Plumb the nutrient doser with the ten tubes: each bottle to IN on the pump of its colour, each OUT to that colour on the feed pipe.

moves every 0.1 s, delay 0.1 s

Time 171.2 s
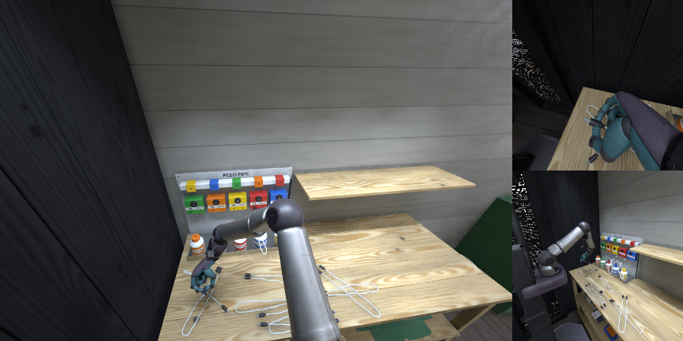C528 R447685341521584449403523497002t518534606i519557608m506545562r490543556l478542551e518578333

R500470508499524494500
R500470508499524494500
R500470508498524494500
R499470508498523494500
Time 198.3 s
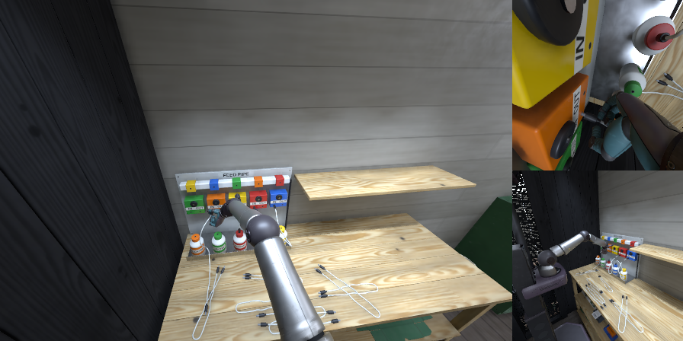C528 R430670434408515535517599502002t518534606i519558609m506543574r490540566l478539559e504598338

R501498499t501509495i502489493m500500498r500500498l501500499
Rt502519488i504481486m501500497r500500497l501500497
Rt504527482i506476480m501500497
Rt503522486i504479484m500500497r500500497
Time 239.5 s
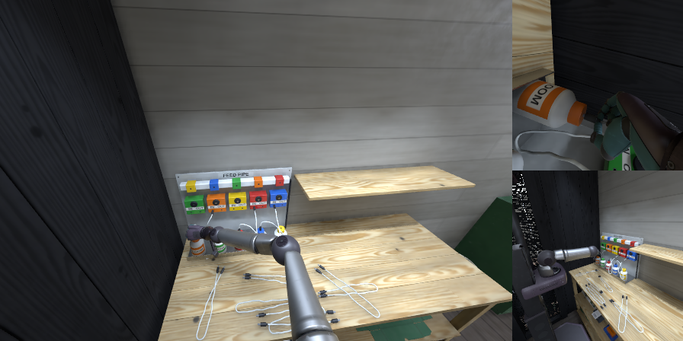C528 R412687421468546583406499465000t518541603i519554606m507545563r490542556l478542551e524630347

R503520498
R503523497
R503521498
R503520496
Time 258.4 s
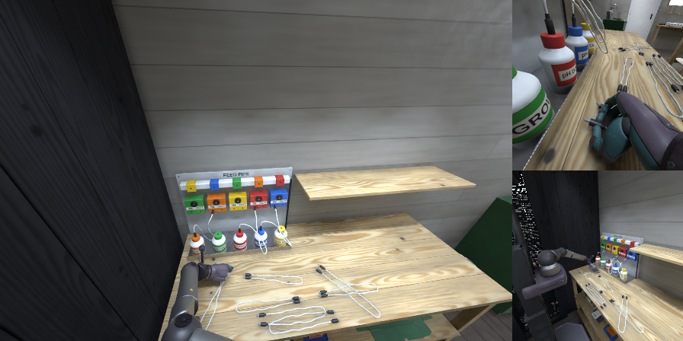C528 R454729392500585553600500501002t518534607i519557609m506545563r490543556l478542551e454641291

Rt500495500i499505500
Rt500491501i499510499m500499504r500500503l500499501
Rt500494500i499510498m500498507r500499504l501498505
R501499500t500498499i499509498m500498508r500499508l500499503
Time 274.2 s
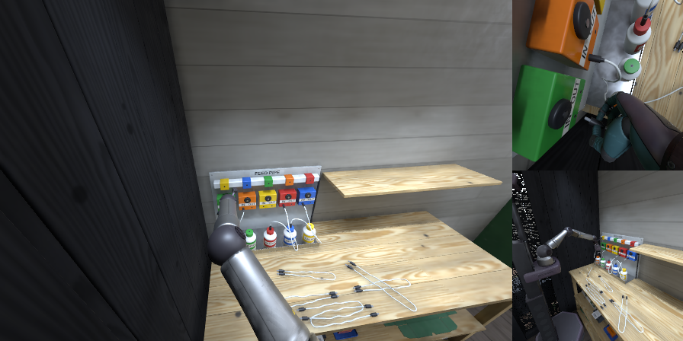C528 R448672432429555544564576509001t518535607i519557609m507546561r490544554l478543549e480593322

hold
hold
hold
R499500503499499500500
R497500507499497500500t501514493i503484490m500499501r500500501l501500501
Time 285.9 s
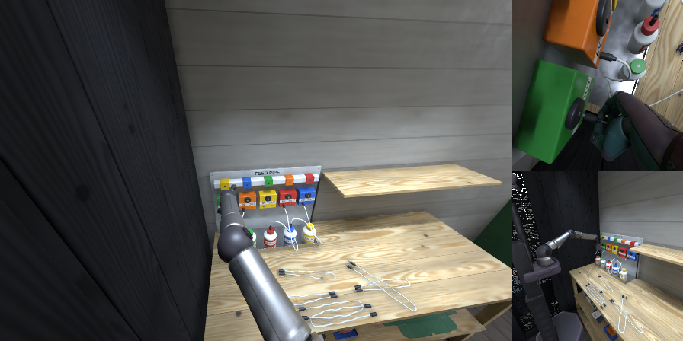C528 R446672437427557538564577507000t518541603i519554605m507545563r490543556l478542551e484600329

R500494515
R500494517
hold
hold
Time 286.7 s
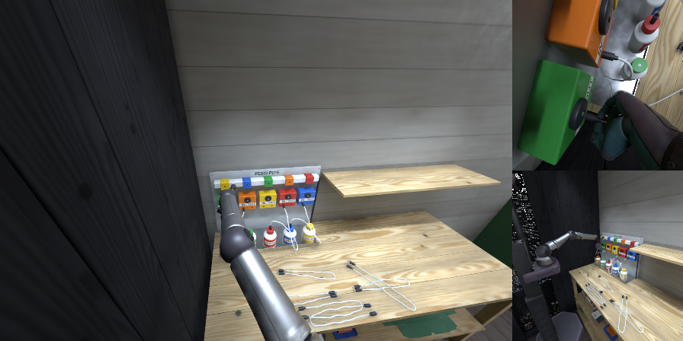C528 R445672439427557539564577507000t518541603i519555605m507545563r490543556l478542551e485603332

hold
R503494503t503520486i505477485
R503496496t503519487i505478486
R503497494t502512493i503485492m500500502r500499502l500499501
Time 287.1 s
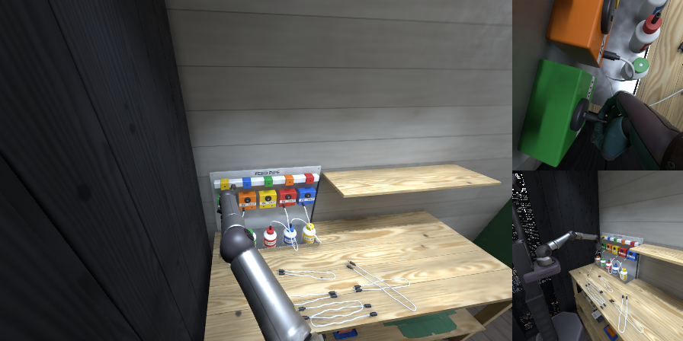C528 R445673439427557539563577507000t518541603i519555605m506545563r490543556l478542551e485603331

Rt500498500i500500499m500500504r500499504l501499502
Rt499488503i498511502m500497508r500497507l501498507
Rt499487503i498513502m500499508r500498508
Rt499487503i498513501m500499507r500499507l500499505
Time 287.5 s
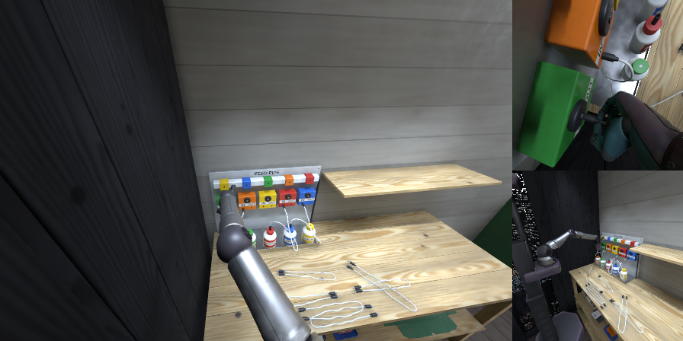C528 R445672436427556539563577508000t518538604i519557607m507544567r490541560l479541554e484599327

Rt500495501i500505500m500501505l500499503
Ri500501500
R502499498t500501499i500498500
R505497496m499500502
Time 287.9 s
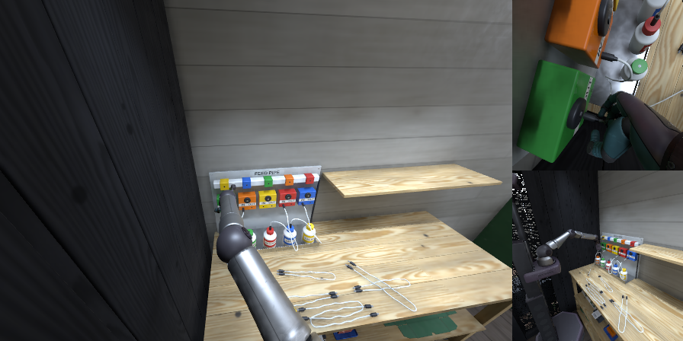C528 R445672436427556538564577509014t517527607i517568608m507543574r490540566l479539559e484599328

R509493492e496491495
R515489485
R520485476m500501500
R523484462m500500499
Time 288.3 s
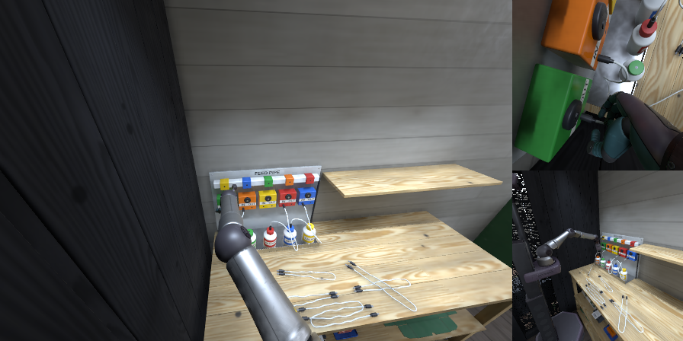C528 R448670433427556538564577508013t517527606i517567608m506543576r490540567l479539560e482592324

R523486451500499500500
R519489449499495498500
R515492454498490496500
R512496466498484494500
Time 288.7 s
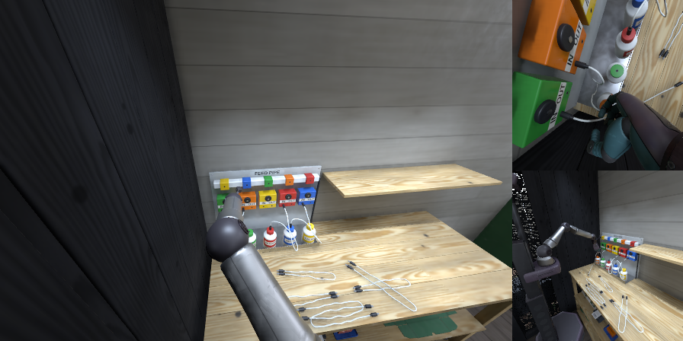C528 R455666421426556537563577510013t517527606i517567608m506543575r490540567l479539560e482579316

R510498476498480492500
R509500482498478492500
R508500485498477492500
R509502485497477492500
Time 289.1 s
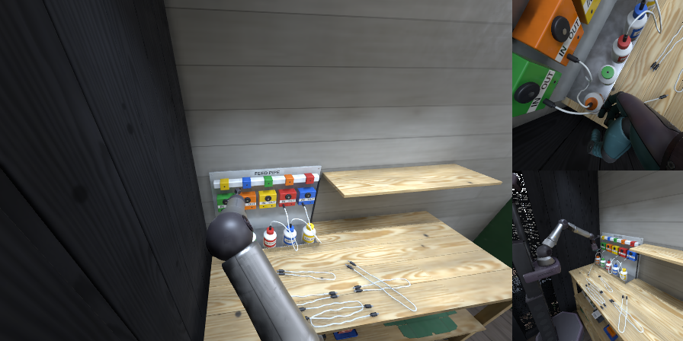C528 R458665410425563521566572521013t517527606i517567608m506543575r490540567l479539560e485572312

R509503486498476493500
R509503487498476494500
R509504487498476494500
R509504487497476494500e506503507
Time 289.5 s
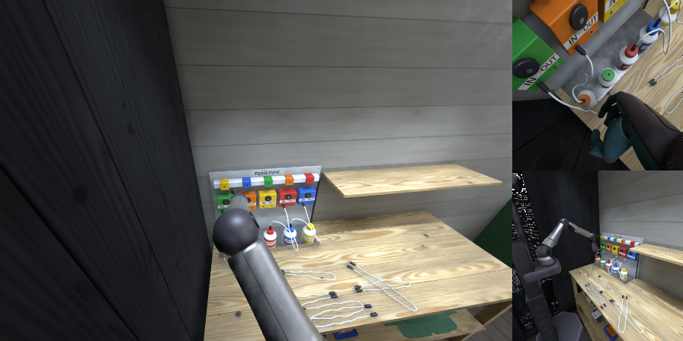C528 R461667404429570496563567540013t517527606i517567608m506543575r490540567l479539560e489571315

R509505487497476495500e505504508
R509506488497476495500
R510506488497476496500
R510507488497475497500
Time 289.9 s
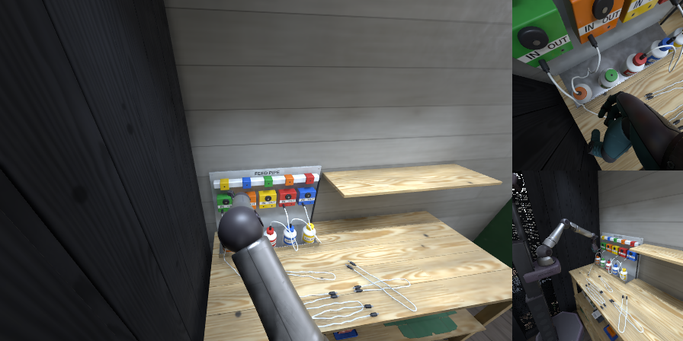C528 R463669400436574477556564552013t517527606i517567608m506543575r490540567l479539560e490572316

R509507488497475497500
R510508488497476497500
R509508489497476498500
R509508489497476499500
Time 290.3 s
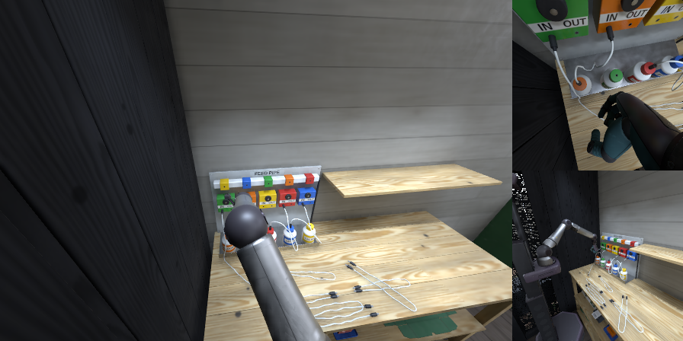C528 R467672395449575458541565564013t517527606i517567608m506543575r490540567l479539560e493573320

R509508489497475499500
R509509489497475499500
R509509489497475500500
R509510489497476500500
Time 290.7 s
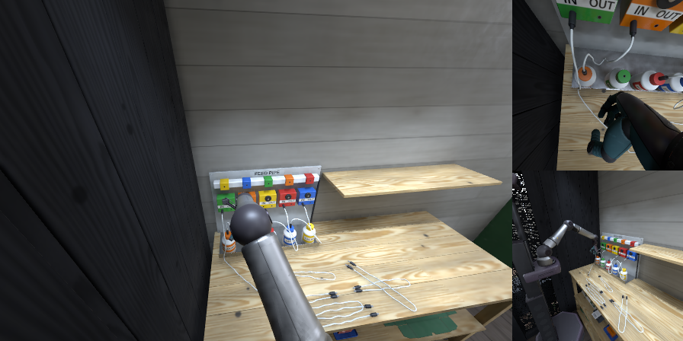C528 R470675392464574443523566571013t517527606i517567608m506543575r490540567l479539560e496576323

R509509489497476501500
R509510489497476501500
R509510489496475502500
R509510489496475502500
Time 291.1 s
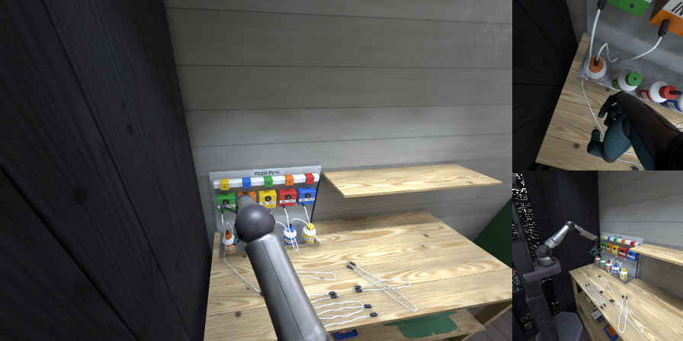C528 R473678388482571432502569572013t517527606i517567608m506543575r490540567l479539560e498578326

R509511489496476503500
R509511489496476503500
R509511489496476504500
R509511489496476504500e502514508
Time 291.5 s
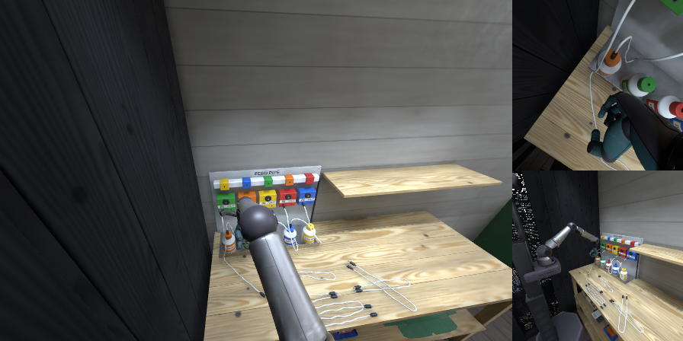C528 R477682384500568426480572566013t517527606i517567608m506543575r490540567l479539560e500582329

R509511489496476505500
R509511489496476505500
R509511489495476505500
R509511489495477506500
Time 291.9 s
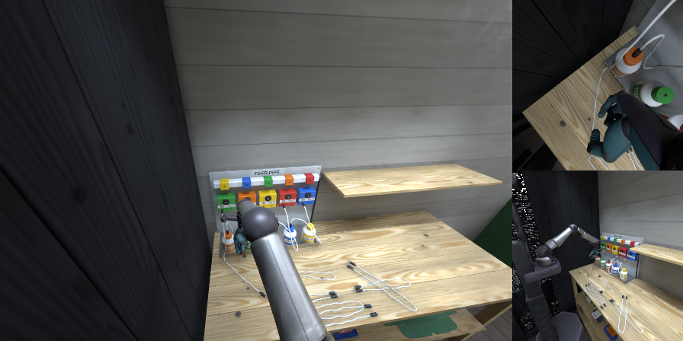C528 R480686381518565426459574554013t517527606i517567608m506543575r490540567l479539560e501586332

R509512489495477506500
R509512489495477507500
R509511490496478507500
R507508492497484505500
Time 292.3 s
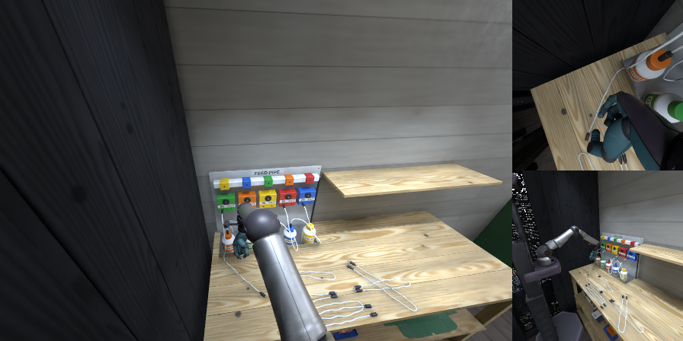C528 R483690377534562429442573536013t517527606i517567608m506543575r490540567l479539560e503590334

hold
hold
hold
hold
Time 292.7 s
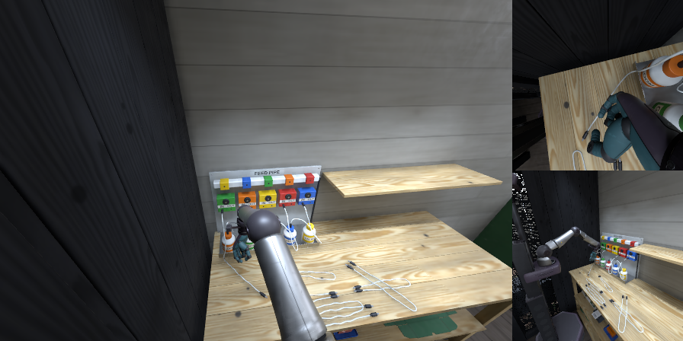C528 R485692376541562433434571525013t517527606i517567608m506543575r490540567l479539560e504591335

R504504496498493503500
R506508492496486506500
R509511490495480508500
R509512490495478509500
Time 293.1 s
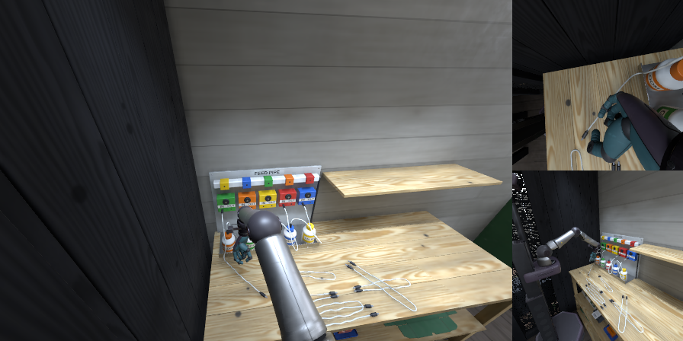C528 R486694375545562435430569517013t517527606i517567608m506543575r490540567l479539560e504593336

R510512490495478510500
R510512489494478510500
R510512489494478510500
R510512490494478511500
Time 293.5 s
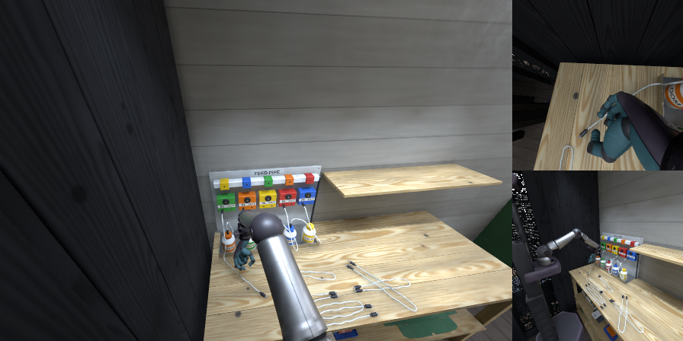C528 R490698372553563444421561493013t517527606i517567608m506543575r490540567l479539560e506596338

R509513490494479511500
R510513490494479512500
R510513490494479512500
R511513490494480513500
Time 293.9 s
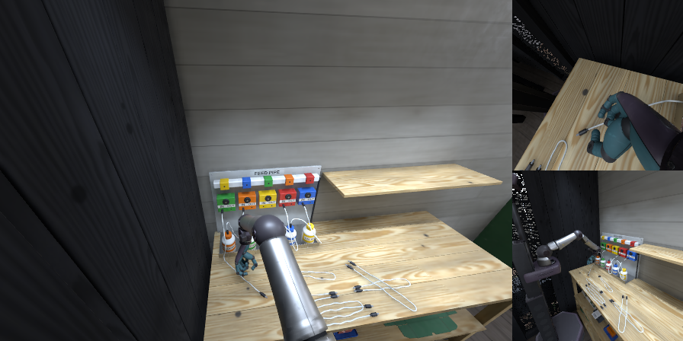C528 R493703369558567454418549469013t517527606i517567608m506543575r490540567l479539560e508600340

R510513491494480513500e503513504
R510513491494480513500
R510513491493480513500
R510513492493481514500
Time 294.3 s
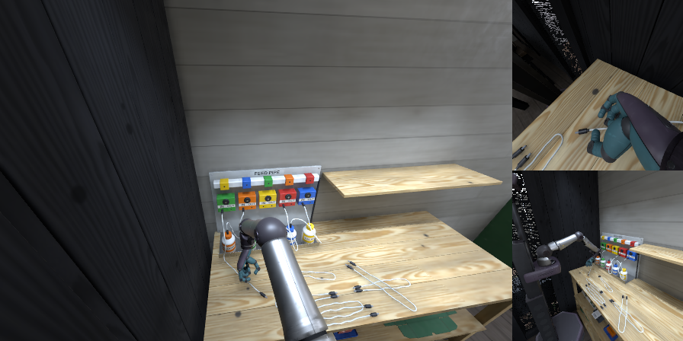C528 R496708367557573462422534447013t517527606i517567608m506543575r490540567l479539560e510604341

R510514492493481514500
R510514493493481515500
R509514493493482515500
R509516493493483515500
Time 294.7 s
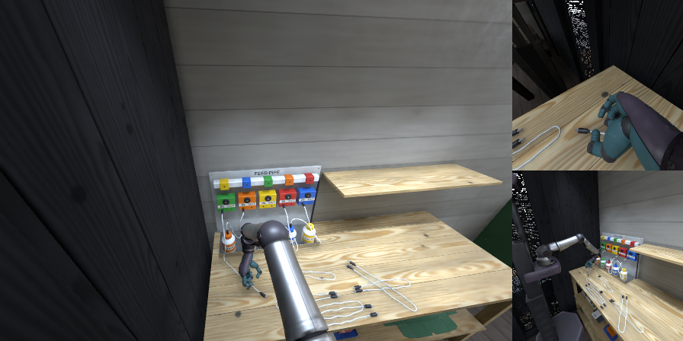C528 R498713365552579468432516428013t517527606i517567608m506543575r490540567l479539560e512609343

R509522493494485513500
R509528493495487511500
R507523495497492507500
hold
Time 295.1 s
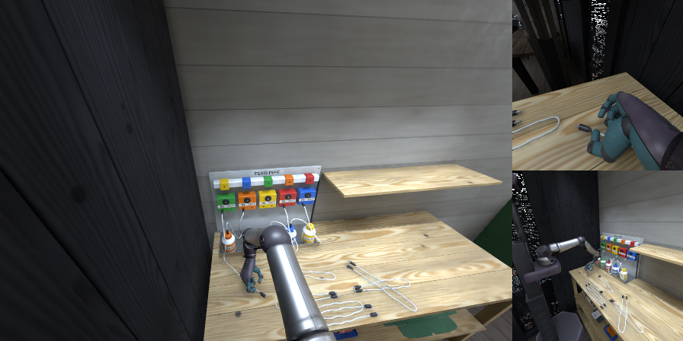C528 R501721363546584471444502417013t517527606i517567608m506543575r490540567l479539560e514616344

hold
hold
hold
R511509492
R519518487
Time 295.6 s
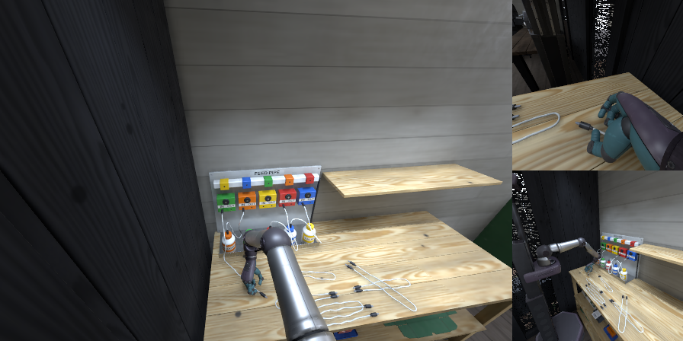C528 R501723362545585471446500416013t517527606i517567608m506543575r490540567l479539560e515619345

R520522486
R513518491
R506512495
hold
